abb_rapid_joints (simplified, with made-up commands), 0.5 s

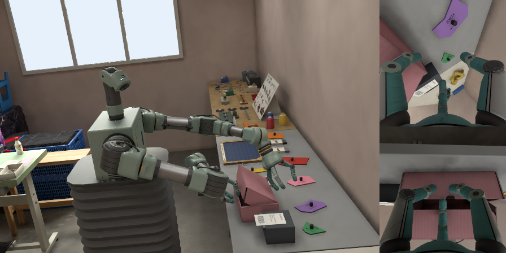R joints 70 7 -102 113 69 -120 89, 472 39 70, 63 1 -77, 38 87 32, 31, tips 0 -23 147, 20 11 147, -21 12 147. L joints 74 16 -78 63 92 -63 -107, 697 4 129, 38 -44 -81, 92 25 30, 83, tips 0 48 147, 44 -30 146, -41 -24 146. Torso joints 399. Base. Camera 362 -1460 934, -3 95 -32, 99 -1 -11
T_ROB_R: MoveAbsJ [70.0,7.2,-102.2,113.1,69.3,-120.3,88.9], v10, fine, tool0;
T_ROB_R: g_MoveTo 30.6;
T_ROB_R: Set_thumb [0.0,-23.0,147.0];
T_ROB_R: Set_index [19.6,11.3,147.0];
T_ROB_R: Set_middle [-21.0,12.1,147.1];
T_ROB_L: MoveAbsJ [74.5,15.8,-78.2,63.4,92.4,-63.2,-107.4], v10, fine, tool0;
T_ROB_L: g_MoveTo 83.1;
T_ROB_L: Set_thumb [0.0,47.5,146.5];
T_ROB_L: Set_index [44.2,-29.8,146.0];
T_ROB_L: Set_middle [-41.4,-23.9,146.3];
Set_torso [399.3];
Set_base [0.0,0.0,0.0];

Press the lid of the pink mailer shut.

T_ROB_R: MoveAbsJ [69.9,7.3,-102.1,112.8,69.3,-119.7,88.4], v10, fine, tool0;
T_ROB_R: g_MoveTo 28.3;
T_ROB_R: Set_thumb [0.0,-22.9,147.0];
T_ROB_R: Set_index [20.1,11.0,146.6];
T_ROB_R: Set_middle [-18.3,10.2,146.2];
T_ROB_L: MoveAbsJ [78.0,29.4,-80.7,92.7,89.8,-69.1,-86.5], v300, fine, tool0;
T_ROB_L: g_MoveTo 80.4;
T_ROB_L: Set_thumb [0.0,47.5,146.4];
T_ROB_L: Set_index [42.1,-24.6,146.0];
T_ROB_L: Set_middle [-41.9,-24.2,146.1];
Set_base [0.1,0.1,0.0];
